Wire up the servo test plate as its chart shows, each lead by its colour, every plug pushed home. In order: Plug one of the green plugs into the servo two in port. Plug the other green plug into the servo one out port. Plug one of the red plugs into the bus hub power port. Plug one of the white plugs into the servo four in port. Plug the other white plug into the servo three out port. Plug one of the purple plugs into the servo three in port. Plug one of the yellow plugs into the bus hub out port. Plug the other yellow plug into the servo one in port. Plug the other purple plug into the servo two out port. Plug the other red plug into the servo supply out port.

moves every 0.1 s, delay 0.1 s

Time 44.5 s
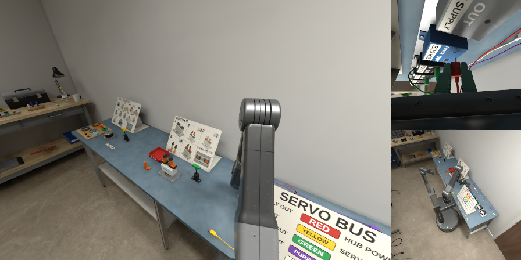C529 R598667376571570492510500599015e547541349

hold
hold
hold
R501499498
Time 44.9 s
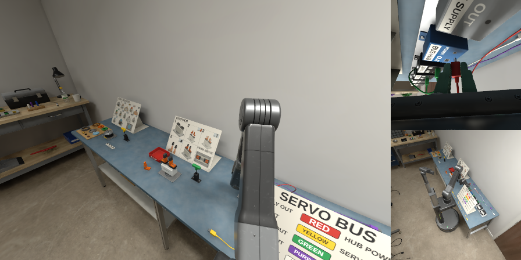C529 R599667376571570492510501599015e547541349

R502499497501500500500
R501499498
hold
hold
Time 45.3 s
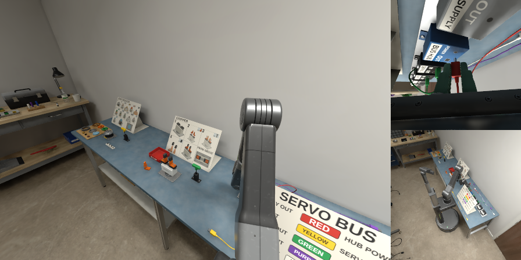C529 R599667375570571493511500599015e548541349

R499503499
R499506500
R500506500
R500503499
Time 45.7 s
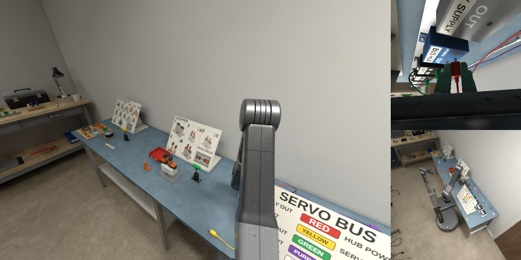C529 R599668376571570493511500599015e548543350

R500502498
R500503498
R500504499
R500505499500501501500
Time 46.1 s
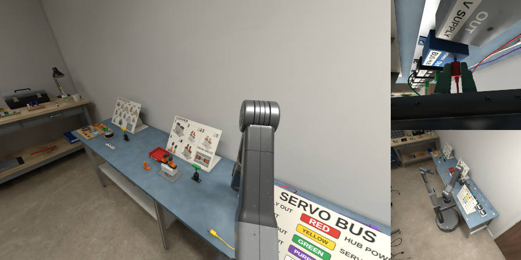C529 R599670376571570493511500599015e549544351

hold
R500503499
hold
hold
R500505499
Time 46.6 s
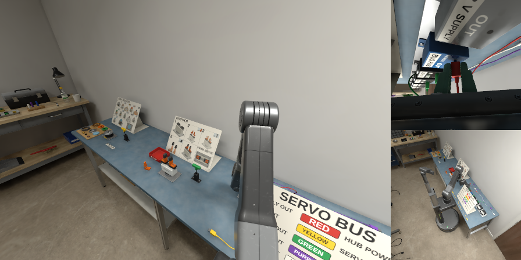C529 R599670376571570492511500599015e549544352

R500508499501500503500
R501510499
R501510499500499503500
R501508499
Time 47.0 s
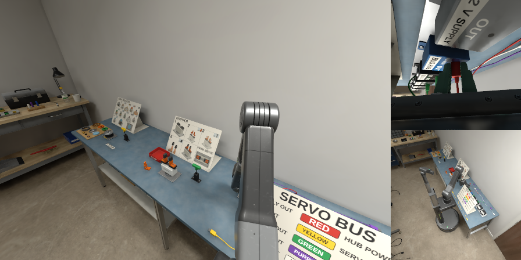C529 R599672376570571493511499599015e550545353

R501508499500500503500
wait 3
R501504499
R500500499500500503513
hold
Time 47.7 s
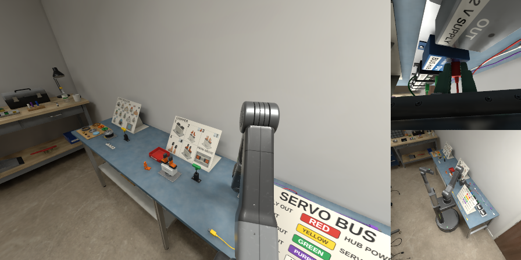C529 R599672376569572492511500599015e549544352

R500499499
hold
hold
hold
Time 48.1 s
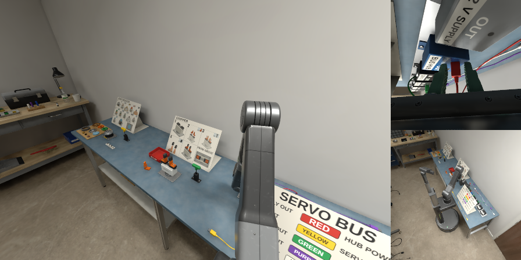C529 R599672376569572493511500599028e549544352

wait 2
R498494499
R496488499
R495483499
R495479500501501501500
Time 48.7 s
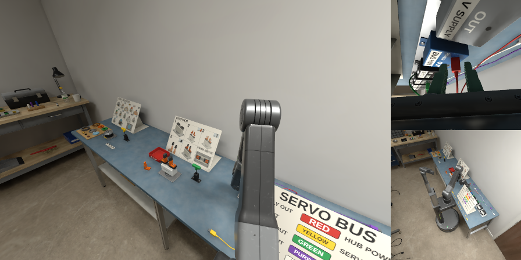C529 R598668376568573493511500599028e548542350

R494469502503505503500
R494459504506510506503
R500457508509514511500
R509461513511517515500
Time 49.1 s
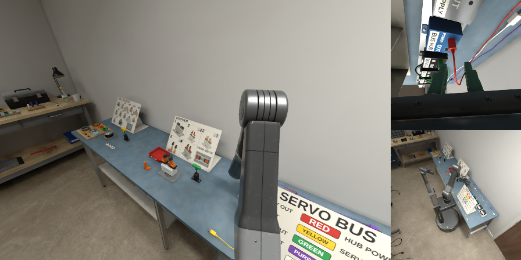C529 R596653377562578491522494597028e544532339

R516472517512518518500
R520483519512517521500
R523490520513514523500
R524494521515512524500
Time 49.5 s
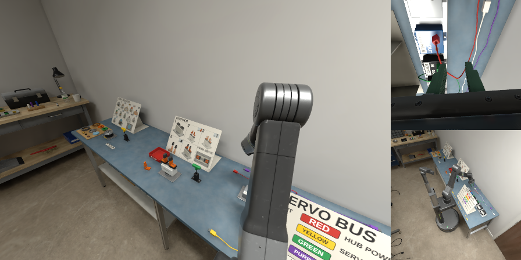C529 R603642386534594494549487586031e549526329

R524497521516510524500
R523499521517508524500
R519504521518507523500
R514510520519506523500
